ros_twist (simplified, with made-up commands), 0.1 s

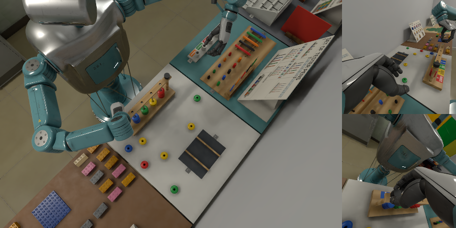R 445 -148 1020, 0 0 -100, -87 50 0, 19, tips 16 28 125, 22 61 126, 4 63 125. L 520 342 1074, -32 -46 -83, -82 57 0, 38, tips 15 -20 125, 21 -73 126, 3 -74 126. Base. Camera 772 -205 1882, -20 23 -95, 75 67 1

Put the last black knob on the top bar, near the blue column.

right_twist: {linear: {x: 0.001, y: -0.003, z: -0.008}, angular: {x: 0.00, y: 0.00, z: 0.00}}
right_gripper: {position: 0.005}
right_thumb: {thumb_x: 0.000, thumb_y: 0.000, thumb_z: 0.000}
right_index: {index_x: 0.000, index_y: 0.000, index_z: 0.000}
right_middle: {middle_x: 0.000, middle_y: 0.000, middle_z: 0.000}
left_twist: {linear: {x: 0.000, y: 0.000, z: 0.000}, angular: {x: 0.00, y: 0.00, z: 0.00}}
left_gripper: {position: 0.039}
left_thumb: {thumb_x: 0.000, thumb_y: 0.000, thumb_z: 0.000}
left_index: {index_x: 0.000, index_y: 0.000, index_z: 0.000}
left_middle: {middle_x: 0.000, middle_y: 0.000, middle_z: 0.000}
cmd_vel: {linear: {x: 0.000, y: 0.000}, angular: {z: 0.00}}
